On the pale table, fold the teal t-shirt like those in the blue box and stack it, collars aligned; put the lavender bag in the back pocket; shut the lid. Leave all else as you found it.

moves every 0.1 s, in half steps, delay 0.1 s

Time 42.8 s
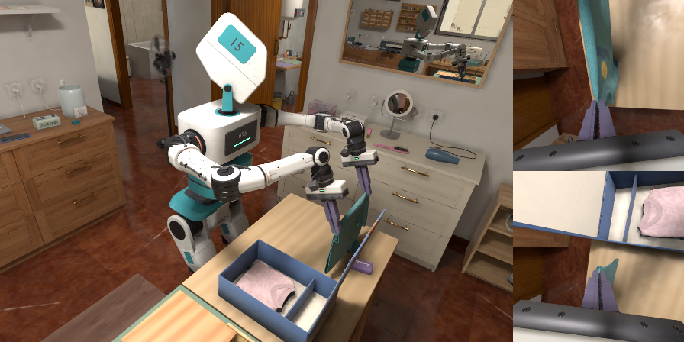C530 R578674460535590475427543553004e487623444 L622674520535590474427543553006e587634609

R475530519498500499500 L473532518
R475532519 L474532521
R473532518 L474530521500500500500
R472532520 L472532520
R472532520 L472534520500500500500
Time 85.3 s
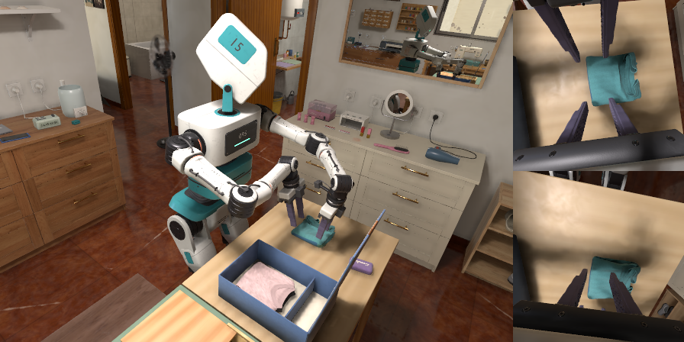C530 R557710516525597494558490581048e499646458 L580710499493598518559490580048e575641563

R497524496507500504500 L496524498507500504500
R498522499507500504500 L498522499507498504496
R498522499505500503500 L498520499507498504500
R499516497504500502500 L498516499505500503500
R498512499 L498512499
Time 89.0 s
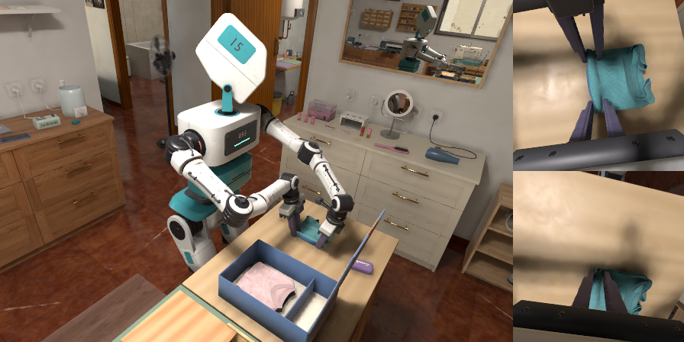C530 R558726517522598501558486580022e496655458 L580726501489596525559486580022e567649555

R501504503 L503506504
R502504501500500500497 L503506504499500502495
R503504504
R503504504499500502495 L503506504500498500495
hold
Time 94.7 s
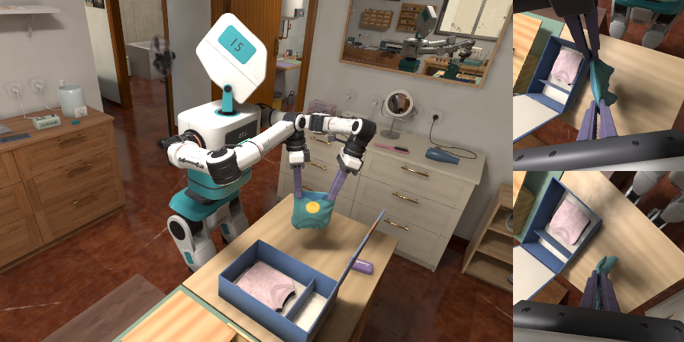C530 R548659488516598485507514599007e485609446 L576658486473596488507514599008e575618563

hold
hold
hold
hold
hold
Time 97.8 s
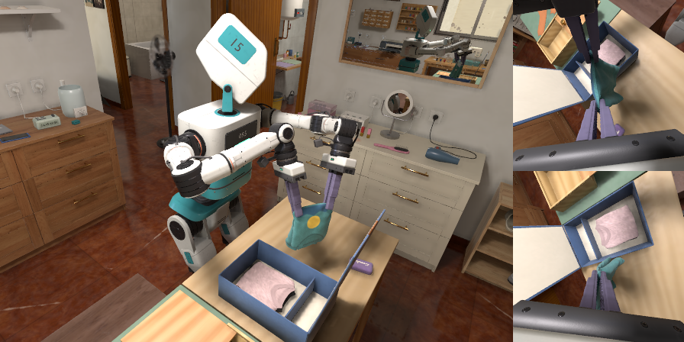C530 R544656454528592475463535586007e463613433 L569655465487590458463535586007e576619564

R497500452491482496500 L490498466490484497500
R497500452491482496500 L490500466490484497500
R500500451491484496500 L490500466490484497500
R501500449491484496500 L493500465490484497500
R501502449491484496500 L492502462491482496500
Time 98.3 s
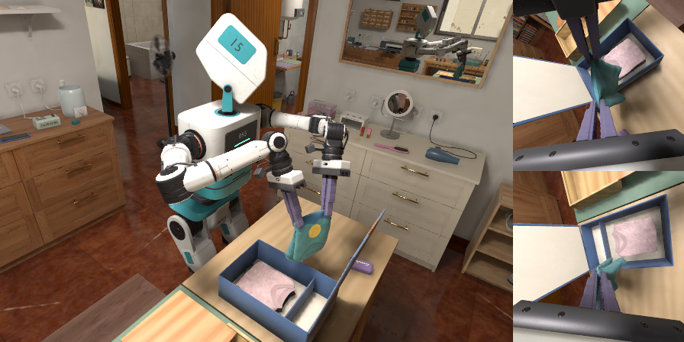C530 R543656440536589472451543575007e452616430 L566655455497586449451544576007e574620562

R502504447490484493500 L491504460489482495500
R500504446490484493500 L494502459489484495500e487492482
R502504447490484493500 L494504459489486495500
R504506448490484493500 L494504459490486493500
R505506451490486493500 L495506462490486493500
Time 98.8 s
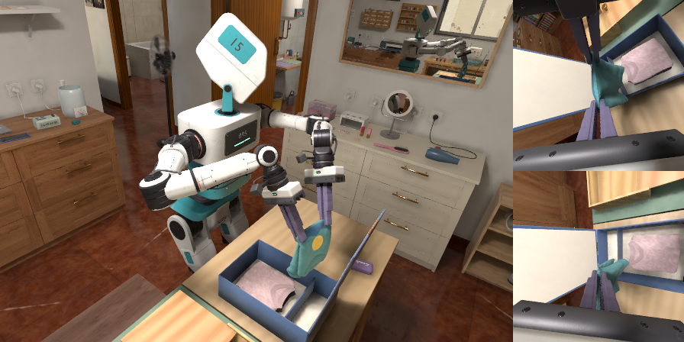C530 R544657426546584471443553563007e442621428 L564656444510580441443553563007e570619556

R504506453492488494500 L496506464490486493500
R504508457492488494500 L496508467492488494500
R503508459494490495500 L496508467494490495500
R503510463494492495500 L496508469494490495500
R503510468496492496500 L498510472496492496500
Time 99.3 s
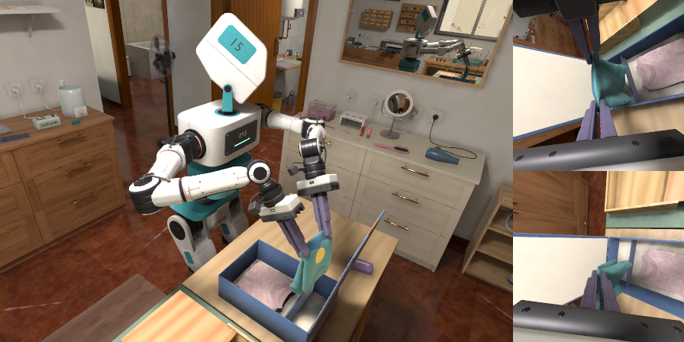C530 R545659415553580471440560554007e437624428 L563658435520576438440560554007e565620550

R501514471496492496500 L499514475496494496500
R502520474496494496500 L498520477496494496500
R503526477497496496500 L499526479496496498500
R502530479499498497500e488506501 L500530482496496498500
R501530485499498497500e488506501 L499530488
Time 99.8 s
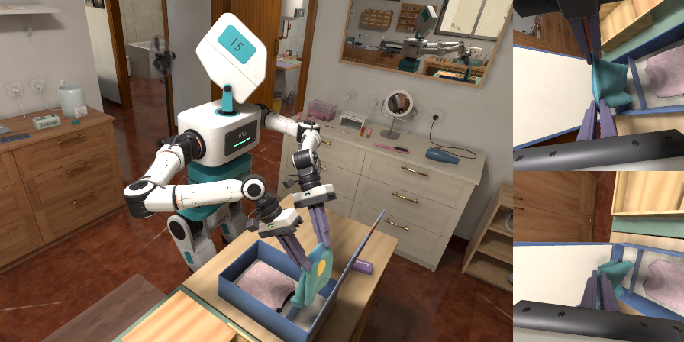C530 R546665407558576472440564548007e433627428 L563664429526573437440563548007e560622545

R501530494e493506501 L498530495
R501528498 L500528496
R500524500 L501524498
R500524500 L500524500
R500522500 L499522502
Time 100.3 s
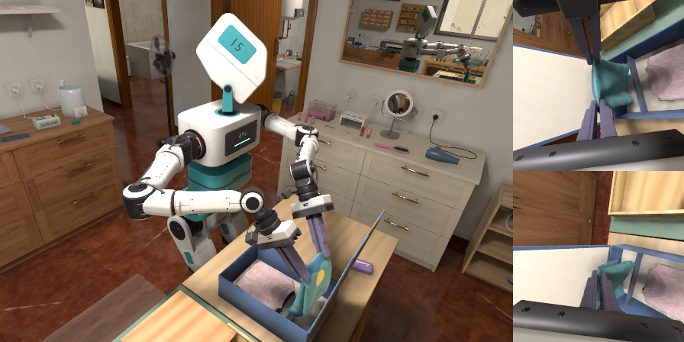C530 R546673406559576472440564548007e431629429 L563672427527572437440564547007e559627544

R500520500 L500520500
R500518500 L500518500
R500516500 L500516500
R499514502 L502512501e501500498
L502506501e501496498
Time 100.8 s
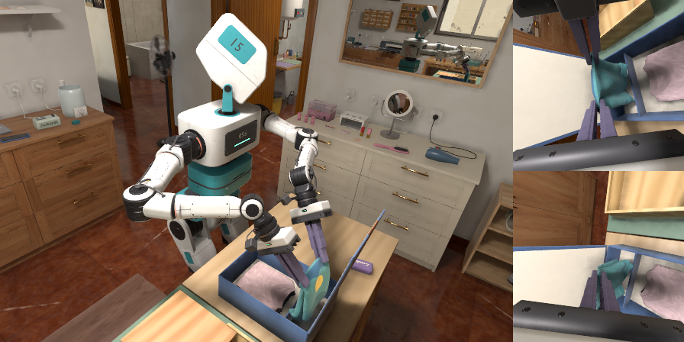C530 R546678406559576472440564548007e431630429 L563677427527572437440564547007e559629544

hold
hold
R499500497
hold
R500500500
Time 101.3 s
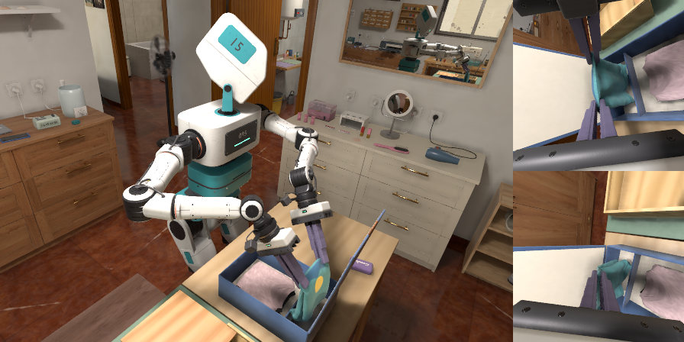C530 R546678406559576472440564548007e431630429 L563677427527572436440564547007e559629544

hold
L500500500
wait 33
R496500503 L496500503
R490500506 L492502507
R487502507 L489502508
R488502510 L488502510
R488504510 L487504512
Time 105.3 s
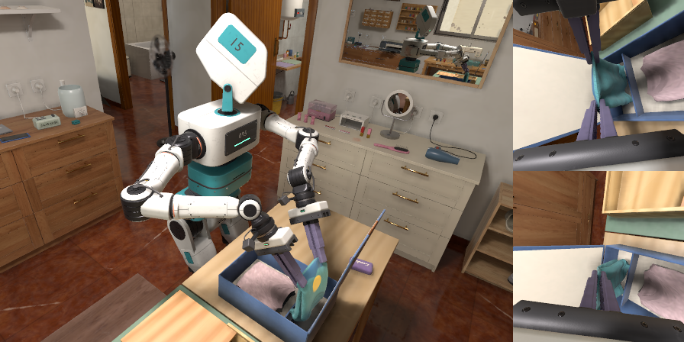C530 R544678407559576472440564548007e429630429 L561678428527572436440564547007e560629544

R486504511 L486504511502498501500
R483504512501500503500 L483504512
R483504512 L481504511
R482504513 L485504513502500501500
R479506514501500503500 L482506513
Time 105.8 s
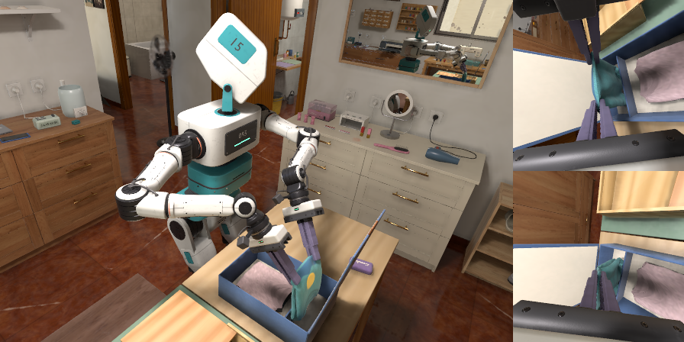C530 R539679410558577472439563548007e424630430 L556679432527573437439564547007e561629546

R479508514 L479506514501500503500
R481508515504498502500 L480508517503500504500
R479508514 L480508517
R479508516501500503500 L479508514501500503500
R479510516502500505500 L479510516503500504500
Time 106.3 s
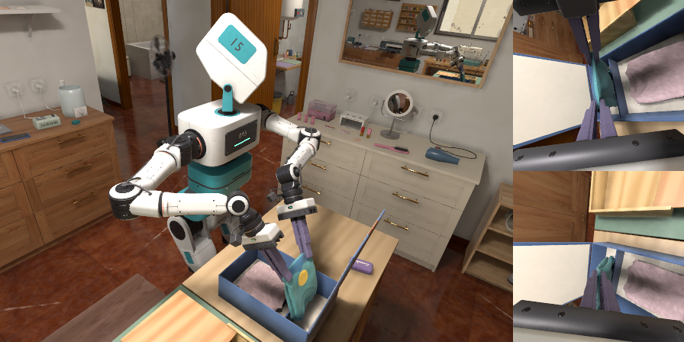C530 R534682414557578474438562549007e420631431 L551681436526574438438562549007e563630547

R479512516504500504500 L479512516504498504500e500496500
R477512515504500504500 L477512515504498504500
R476514517504500506500 L477512515505500503500
R479514516504500506500 L478514518504500504500
R479514516504500504500 L478516518506500505500
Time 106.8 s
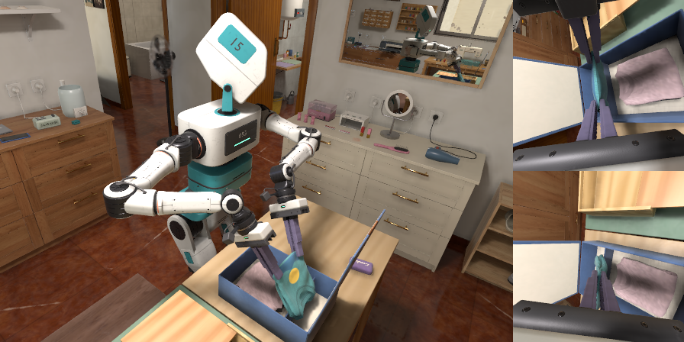C530 R528684418553581476436557551007e417630432 L545684440524577441436558550007e563630547

R477516515504500504500 L479516516506498505500
R479518516504498506500 L477516515504500504500
R479518516504498506500 L479518516504500506500
R479518514505500507500 L481520515505500507500
R479518514505500507500 L479518514505500507500
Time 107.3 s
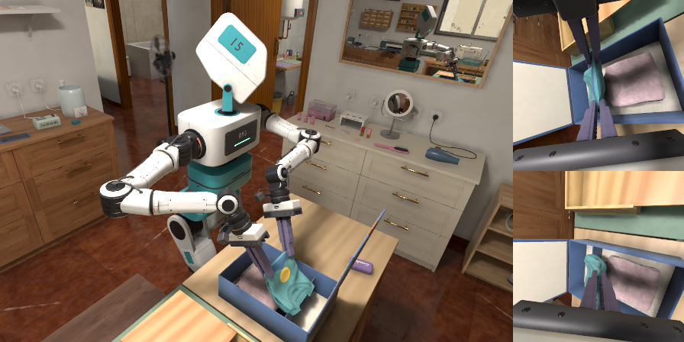C530 R521690423549585480432551553007e413631433 L538689445519581445433552553007e563633547

R481520515504500506500 L479520514505500507500
R481520515505500507500 L481520515505500507500
R480520513505500507500 L482520513504500504500
R480520513505500507500 L482520513504500504500
R482520513505500507500 L482520513505500507500
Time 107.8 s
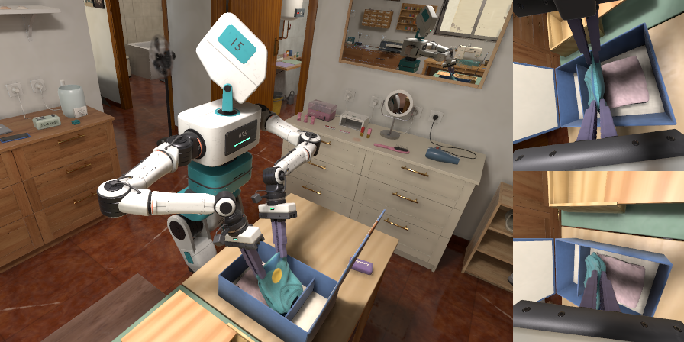C530 R516694427544588483430545555007e412631434 L534694448515585449430546555007e563635547

R482520513506500505500 L482520513507498508500
R483520512506500505500 L483520512506498505500
R485520513506498505500 L484518510506500505500
R486520511505498507500 L486520511505500507500
R487518509505500507500 L486518511505500507500e500500500
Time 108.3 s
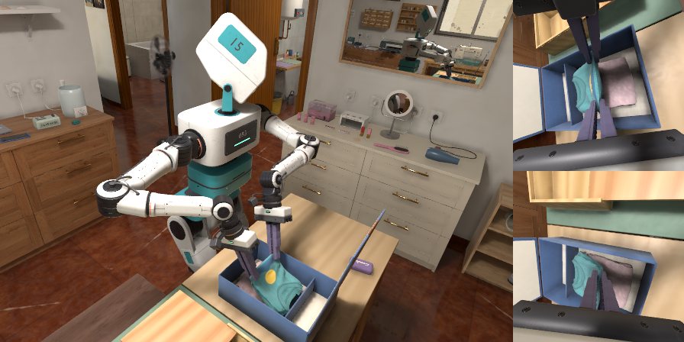C530 R512700431539591489427538557007e411632434 L529699452510588454427538557007e562638547

R487516512506500505500 L486518511506500505500e496502496
R486516511506500505500 L487516509506500505500
R487516509506500505500 L488516510506500505500
R489516508506498505500 L491514509506498505500
R490514506504498504500 L489514508504498504500
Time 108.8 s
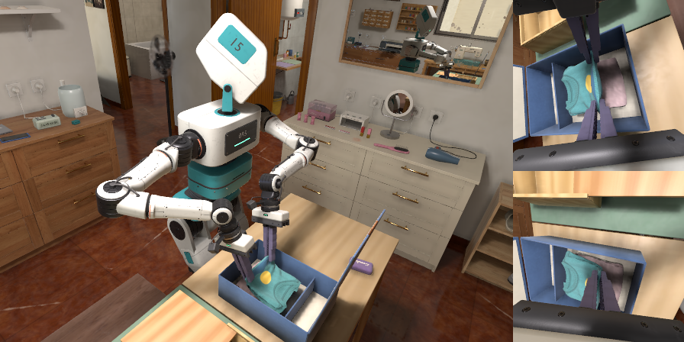C530 R508705433534594494425531559007e410632434 L525704455505591459426531559007e561640547

R490512506504500504500 L489514508504500504500
R490510506504500504500 L492512507505500503500
R493510505504500504500 L493510505505500503500
R493510505 L493508505504500504500
R496506504502500501500 L496504503
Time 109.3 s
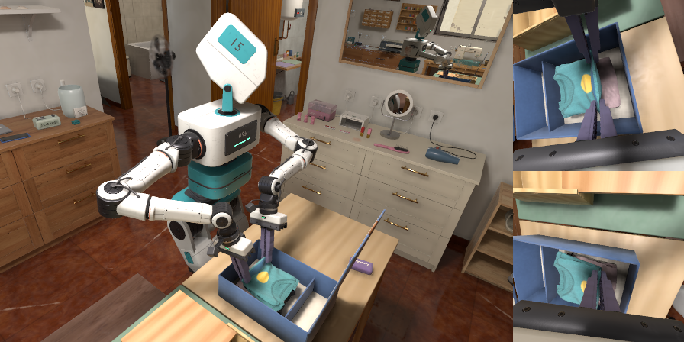C530 R505708435530595498424525560007e411633434 L522708457502593463424525560007e560642546

R499500502502500501500
hold
hold
R497502501498500499500 L499502502499500497500
R496502503497500496500 L496502503497500496500
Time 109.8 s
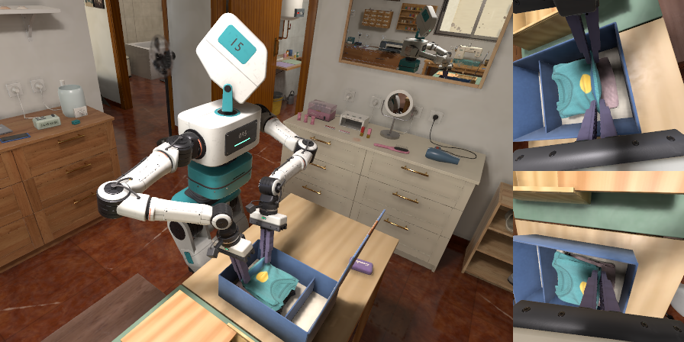C530 R505709435530595499424524560007e410633434 L522708457501593464424524560007e560642546

R496502504497500496500 L494502504497500496500
R494502504497500496500 L496504504497500496500
R494504504496500496500 L496504504496500496500
R494504504496500494500 L494504504496500496500
R494504504496500494500 L493504505496500494500
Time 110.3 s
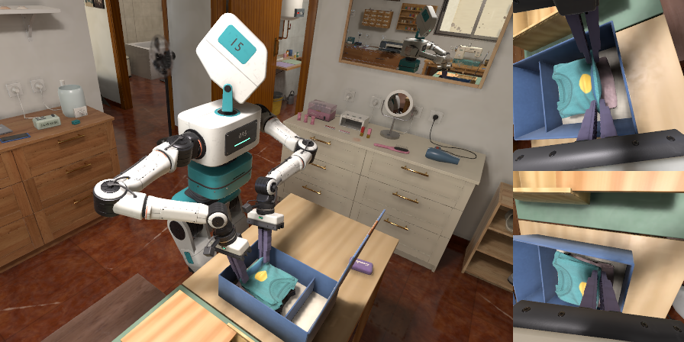C530 R504710437534594496425530559007e406632436 L521709458505592460425530559007e560643546

R493504505496502496500 L493504505496500494500
R493504505496502496500 L496504504496500496500
R494502504496500494500 L496504504496502496500
R496502504497500496500 L496502504497500496500
R496502503497500496500 L496502503499500497500
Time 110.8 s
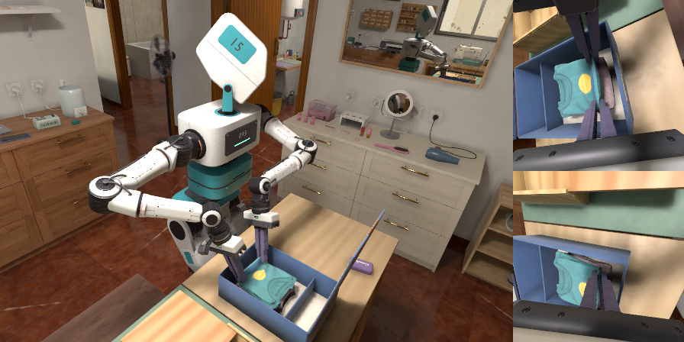C530 R502711438539592492427536558007e402631438 L519710459510589456427536558007e560643546

R497502501
hold
L500500500500500500500
hold
R500500500500500500519 L500500500500500500519
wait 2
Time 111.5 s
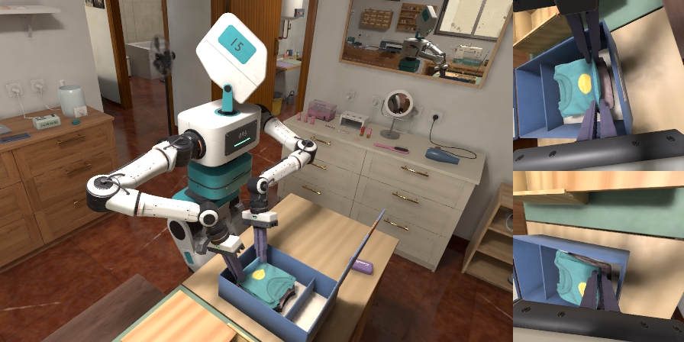C530 R501711438540591491428538558007e402631439 L519710459511589456428537558007e560643546

hold
hold
hold
hold
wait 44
R497496501504500506500 L496496503503500504500
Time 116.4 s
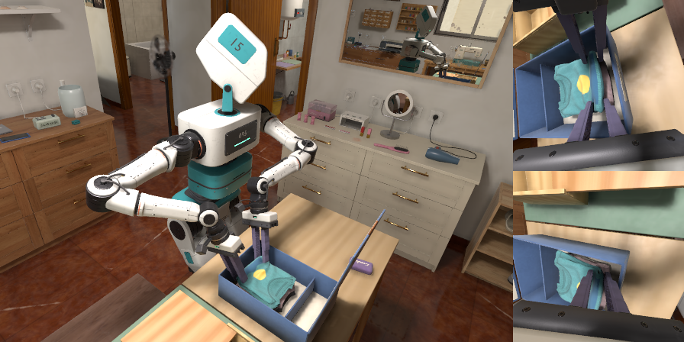C530 R501711438540591491428538558026e402631439 L519710459511589456428537558026e560643546

R496490503506500510500 L496490504507500508500
R496486504510500512500 L496486504510500512500
R493486505510500512500 L494484504510500512500
R494482504508500511500 L494482504510500512500
R494480504508500511500 L494480504508500511500
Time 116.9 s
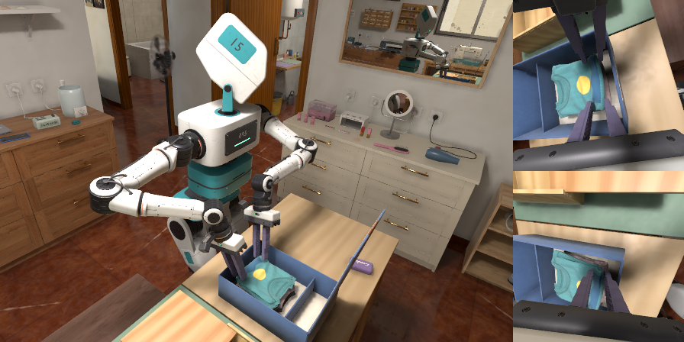C530 R500708439532595497425527560026e404631437 L517707460503593463425526560026e560642546

R496478503508500511500 L496478503506500510500
R498478504508500511500 L496476503506500510500
R497476501507500508500 L499476502507500508500e501484498
R497474501504500504500 L497476501506500505500
R499476502503500504500 L497474501
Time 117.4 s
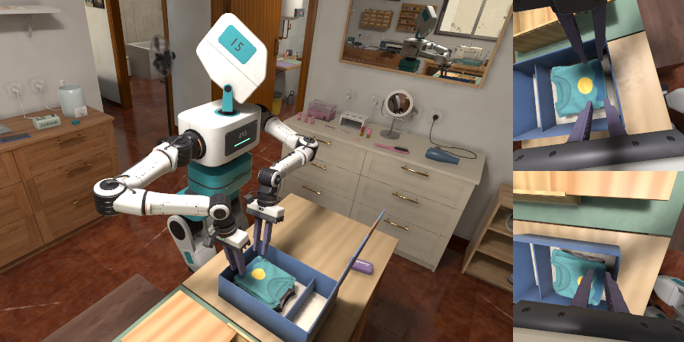C530 R499701439523597504423516562026e408631435 L517701461494595469423515562026e560639546

R502476501 L500474500
R503474499 L503476499
R503476499 L503476499
R505476498 L505476498
R507476499500500500503 L507478499500500500503
